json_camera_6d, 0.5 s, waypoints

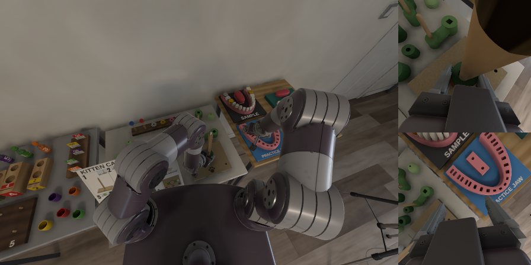R 285 5 777, 12 15 98, 96 23 -16, 94. L 54 130 877, 40 -7 91, 80 50 -31, 57. Base. Head -4 57. Camera 888, 0 -55 -84
{"right": {"position": [0.285, 0.005, 0.777], "rotation": [0.250, -0.961, 0.115, 0.960, 0.231, -0.157], "gripper": 0.094}, "left": {"position": [0.054, 0.130, 0.877], "rotation": [0.439, -0.861, -0.258, 0.805, 0.504, -0.313], "gripper": 0.057}, "base": [0.000, 0.000, 0.000], "head": [-0.074, 0.990]}

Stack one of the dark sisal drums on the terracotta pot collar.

{"right": {"position": [0.285, 0.005, 0.777], "rotation": [0.250, -0.961, 0.116, 0.960, 0.231, -0.157], "gripper": 0.094}, "left": {"position": [0.055, 0.134, 0.884], "rotation": [0.439, -0.860, -0.259, 0.805, 0.505, -0.313], "gripper": 0.047}, "base": [0.000, 0.000, 0.000], "head": [-0.074, 0.990]}
